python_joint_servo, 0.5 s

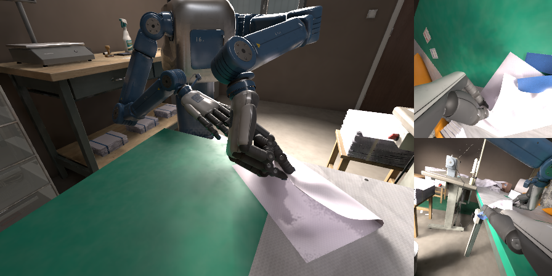R joints 3 28 -21 139 30 -74 27, 532 -72 701, 8 37 -93, 92 34 21, 42, tips 79 147 106, 38 204 137, 6 218 145, -25 206 139, -57 174 121. L joints 90 2 -101 67 56 -70 -25, 914 -65 785, 56 64 -53, -28 74 61, 0, tips 17 -57 177, 24 -74 179, 9 -64 89, -14 -61 80, -31 -59 72. Torso joints 188. Camera 1183 -333 1062, -83 27 -49, 31 95 0
right.servo_j([0.050, 0.484, -0.365, 2.423, 0.527, -1.287, 0.466])
right.gripper.move(0.042)
right.move_thumb(0.079, 0.147, 0.106)
right.move_index(0.038, 0.204, 0.137)
right.move_middle(0.006, 0.218, 0.145)
right.move_ring(-0.025, 0.206, 0.139)
right.move_little(-0.057, 0.174, 0.121)
left.servo_j([1.576, 0.039, -1.769, 1.173, 0.978, -1.216, -0.432])
left.gripper.move(0.000)
left.move_thumb(0.017, -0.057, 0.177)
left.move_index(0.024, -0.074, 0.179)
left.move_middle(0.009, -0.064, 0.089)
left.move_ring(-0.014, -0.061, 0.080)
left.move_little(-0.031, -0.059, 0.072)
torso.move(0.188)

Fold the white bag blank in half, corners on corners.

right.servo_j([0.052, 0.483, -0.365, 2.424, 0.527, -1.289, 0.468])
right.move_index(0.038, 0.203, 0.137)
right.move_middle(0.006, 0.217, 0.145)
right.move_ring(-0.025, 0.205, 0.139)
left.servo_j([1.529, -0.146, -1.750, 0.907, 0.894, -1.484, -0.622])
left.move_thumb(0.023, -0.071, 0.173)
left.move_index(0.026, -0.059, 0.174)
left.move_ring(-0.014, -0.062, 0.079)
left.move_little(-0.030, -0.059, 0.072)
torso.move(0.187)
